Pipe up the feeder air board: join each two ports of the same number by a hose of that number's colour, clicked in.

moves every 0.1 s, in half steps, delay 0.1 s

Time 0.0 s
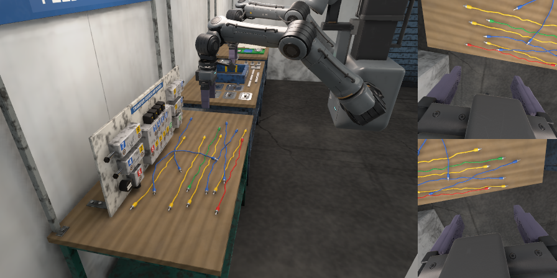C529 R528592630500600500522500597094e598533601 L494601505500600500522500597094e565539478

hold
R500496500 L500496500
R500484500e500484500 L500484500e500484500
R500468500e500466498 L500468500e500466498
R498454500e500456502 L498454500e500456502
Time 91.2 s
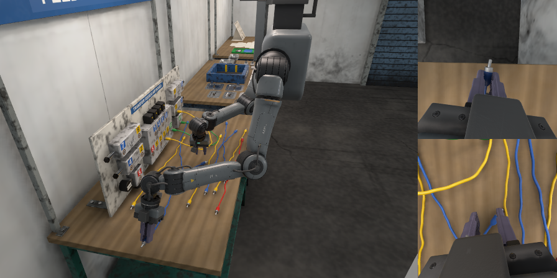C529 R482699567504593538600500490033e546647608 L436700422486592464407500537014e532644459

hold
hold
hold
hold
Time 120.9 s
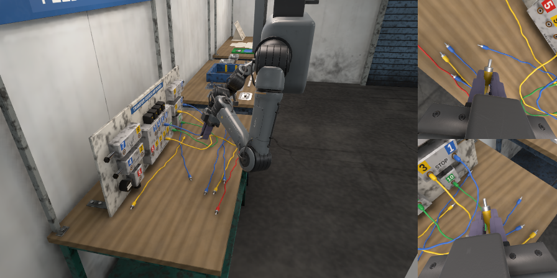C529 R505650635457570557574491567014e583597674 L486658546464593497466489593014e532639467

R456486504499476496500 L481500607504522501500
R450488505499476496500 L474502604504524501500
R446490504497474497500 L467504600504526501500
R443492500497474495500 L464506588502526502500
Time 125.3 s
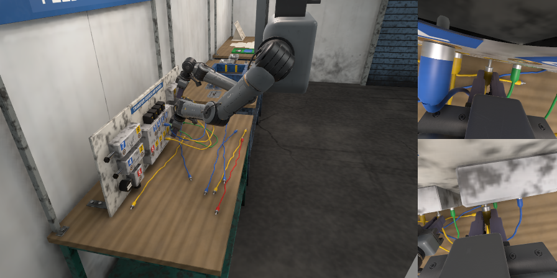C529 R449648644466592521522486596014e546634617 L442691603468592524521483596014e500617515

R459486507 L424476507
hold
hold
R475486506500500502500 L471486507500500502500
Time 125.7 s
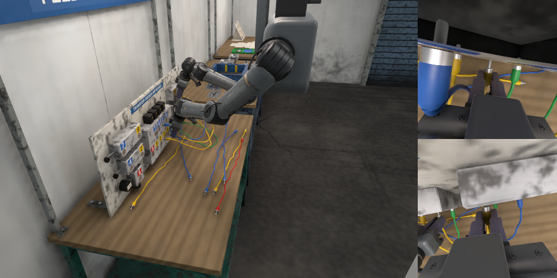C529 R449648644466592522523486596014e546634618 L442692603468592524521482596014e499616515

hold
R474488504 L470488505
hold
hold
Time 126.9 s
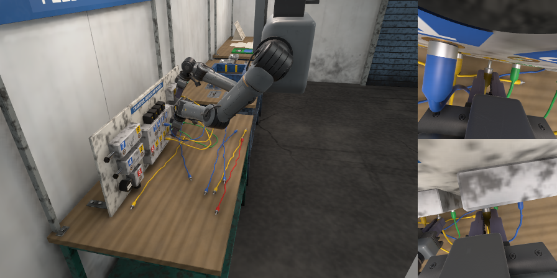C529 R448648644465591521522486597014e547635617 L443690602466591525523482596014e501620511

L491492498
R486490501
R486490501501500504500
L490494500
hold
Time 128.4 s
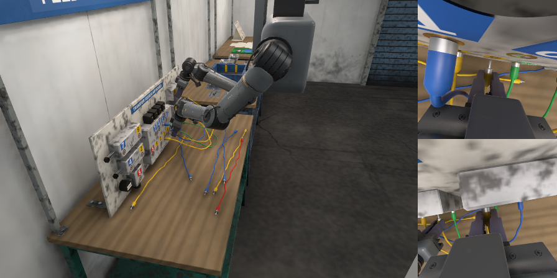C529 R448648644463591521522486596014e548635617 L443690602466591525523482596014e502620511

hold
hold
hold
hold
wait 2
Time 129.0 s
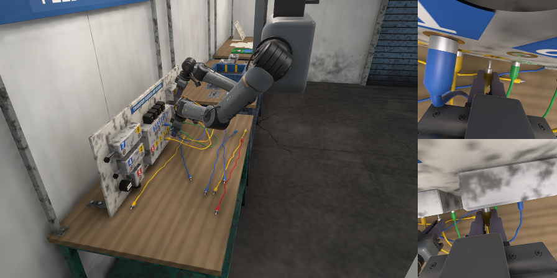C529 R448647644464591521522486596015e548635617 L443690602466591525523482596014e501620511

R498498500
hold
hold
hold
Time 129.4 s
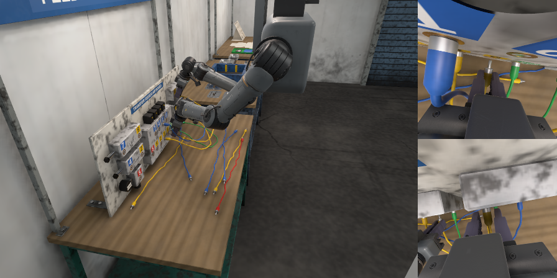C529 R447647644463591522522486596026e548635617 L443690602466591525523482596014e502620511

L493494497499502494500
L493494497498502492500
L487494499497502495500
L482494502
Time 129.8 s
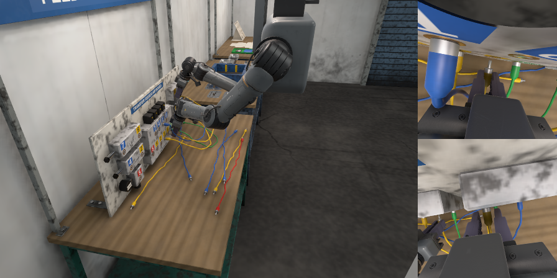C529 R448647644464591521522486596026e548635617 L443690602468592524522482596014e501620512

L478492503
L476490503500502498500
L471490500
L463488500500502498500
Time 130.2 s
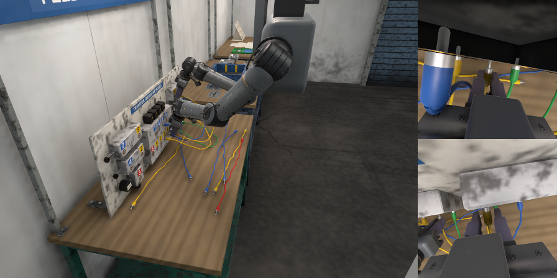C529 R448647644464591521522486596026e548635617 L441690603468592524522482596014e500618514

L458484503502502500500
L453482502502502500500
L448480503
L445478502502502500500
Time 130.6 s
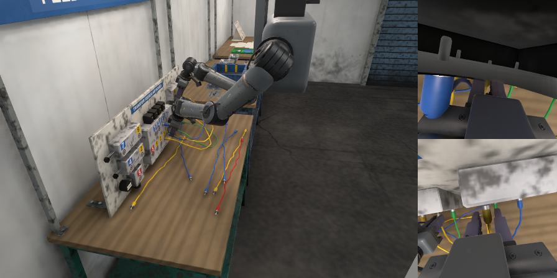C529 R449647644464591521522486596026e548635617 L439690603467591524520482596014e500617515

L445478502
L445478502
hold
hold
L445478502
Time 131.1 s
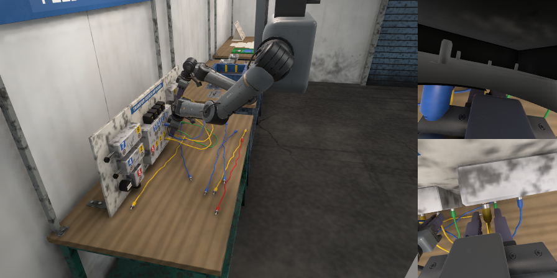C529 R449648644464591521522486596026e548635617 L439690603466591524520482596014e500617515

L443476500500504502500
hold
hold
L443476502
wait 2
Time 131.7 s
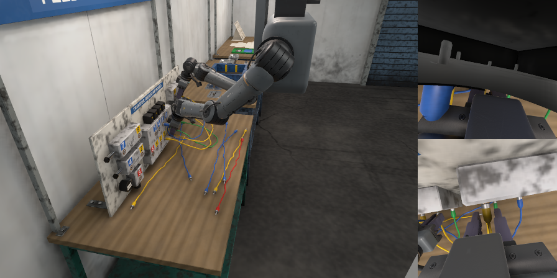C529 R449648644464591521522486596026e548635617 L439690603466591524520482596014e499616515

L441476501
L439476501
hold
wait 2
L455480500500506498500
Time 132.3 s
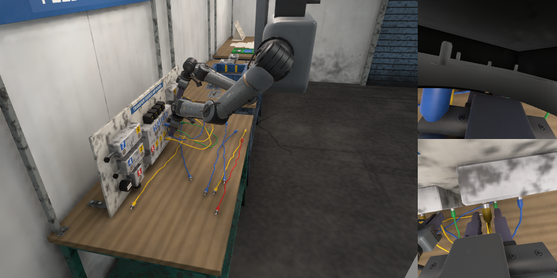C529 R449648644464591521522486596026e548635617 L439690603466591524520482596014e499616516

L469484499499508496500
L483488498499508494500
L495492497496508493500e491490504
L501492496496510491500
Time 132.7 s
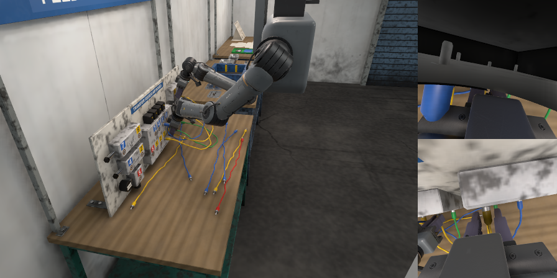C529 R447647644464591521522486596026e548635617 L439690603464590524520482596014e500618514

L503492495
L499492496
hold
hold
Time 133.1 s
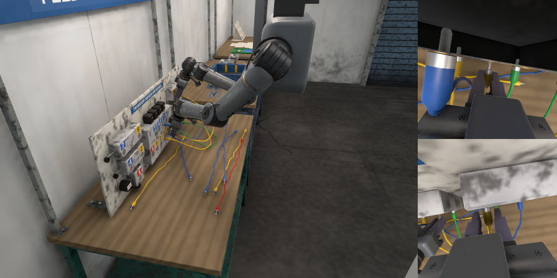C529 R448647644464591521522486596026e548635617 L441690603468591525522482596014e500618513

hold
L497492497
L507492494
L511492493
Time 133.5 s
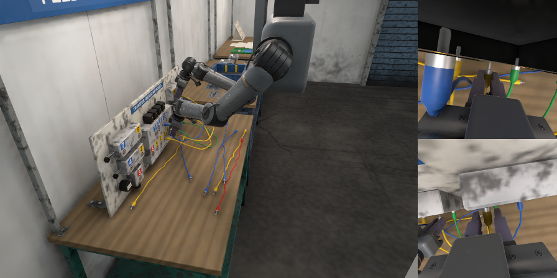C529 R447647644464591521522486596026e548635617 L442690602469592525523482596014e501619512

L511494495
L507496496
hold
hold
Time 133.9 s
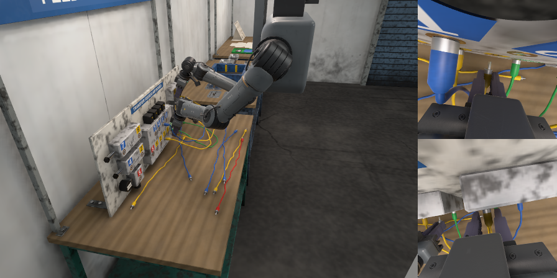C529 R447647644463591521522486596026e548635617 L444689602469592524523482596014e502620511

hold
L495506503501498504500
L489510505502498508500
L489506505
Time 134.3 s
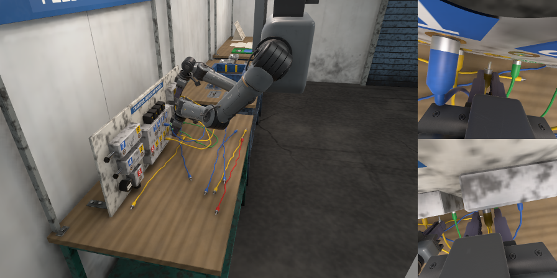C529 R447647644463591521522486596026e548635617 L443691602467591525523483596014e501620511

L488500503
L486500503
L482498504500500500500
L477494505500500502500
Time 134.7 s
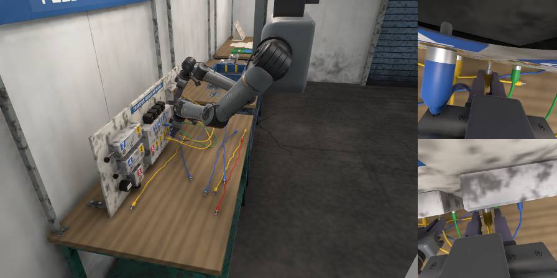C529 R448647644464591521522486596026e548635617 L441691603465591524523483596014e500619512

L468492505502500502500
L456488506503500503500
L446486506503498505500
L436484508
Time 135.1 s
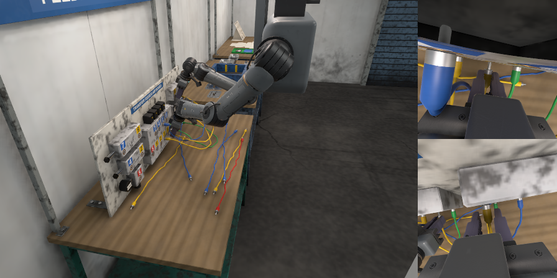C529 R449648644464591521522486596026e548635617 L441691603466591524522483596014e500617514

L428480508506496507500
hold
L479490505500500502500 B500500500
L479490505
